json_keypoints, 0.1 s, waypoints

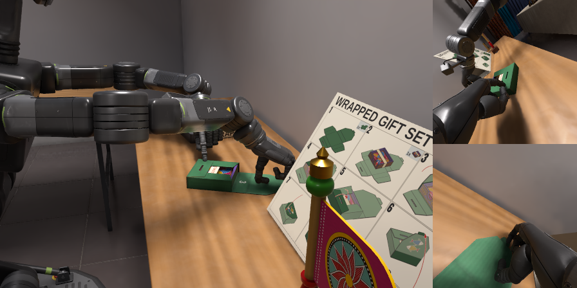R 709 -318 767, 3 -1 -100, 95 -32 3, 23, tips 17 20 107, 17 72 108, 6 44 74, -10 41 66, -21 39 60. L 579 -106 787, -1 -21 -98, 5 98 -21, 0, tips 33 -78 95, 29 -110 122, 6 -40 64, -10 -38 58, -22 -37 55. Base. Camera 299 -1102 1211, 28 89 -35, 95 -31 -2
{"right": {"points": [706.1, -316.3, 887.1, 689.0, -310.9, 766.5, 730.0, -324.6, 767.9], "thumb": [16.6, 19.7, 107.1], "index": [16.6, 72.3, 107.6], "middle": [6.2, 43.7, 74.4], "ring": [-9.6, 40.6, 65.9], "little": [-21.2, 38.8, 59.6]}, "left": {"points": [580.3, -81.3, 904.8, 579.6, -96.4, 785.4, 578.5, -116.0, 789.5], "thumb": [33.0, -77.6, 94.9], "index": [29.2, -110.4, 121.6], "middle": [5.7, -40.3, 64.1], "ring": [-10.1, -37.9, 58.4], "little": [-22.0, -37.5, 54.7]}, "base": [0.0, 0.0, 0.000]}

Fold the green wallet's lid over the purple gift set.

{"right": {"points": [723.8, -326.7, 887.2, 701.1, -319.0, 767.6, 742.1, -332.8, 766.8], "thumb": [16.6, 20.8, 106.5], "index": [16.6, 72.5, 107.7], "middle": [6.3, 43.7, 74.5], "ring": [-9.6, 40.6, 66.0], "little": [-20.6, 38.8, 58.9]}, "left": {"points": [580.1, -83.8, 895.4, 579.6, -94.7, 775.5, 578.6, -114.3, 778.9], "thumb": [33.1, -77.7, 95.0], "index": [26.7, -100.1, 125.2], "middle": [5.7, -40.2, 64.8], "ring": [-10.1, -38.0, 58.3], "little": [-21.7, -37.7, 55.3]}, "base": [-0.1, 0.0, -0.001]}
